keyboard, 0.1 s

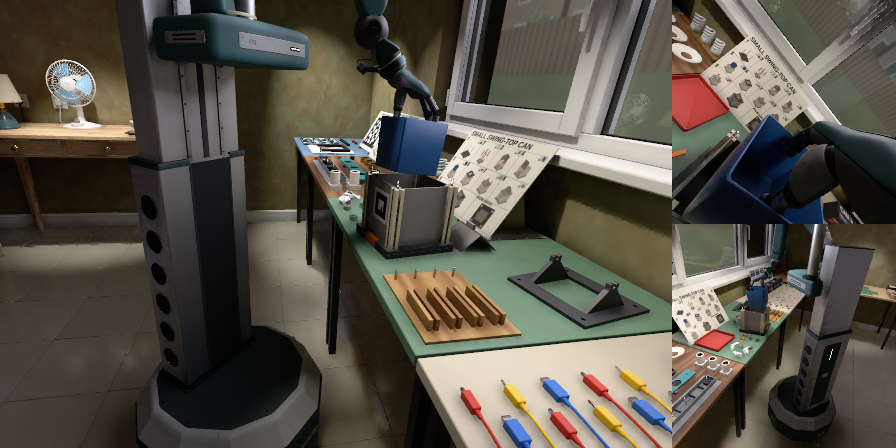R 189 89 889, 6 99 -10, 97 -3 24, 69, tips 16 13 125, 24 98 126, 7 97 126. Base. Camera 1095, 2 36 93, 100 -5 0

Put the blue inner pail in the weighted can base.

> f8 z27
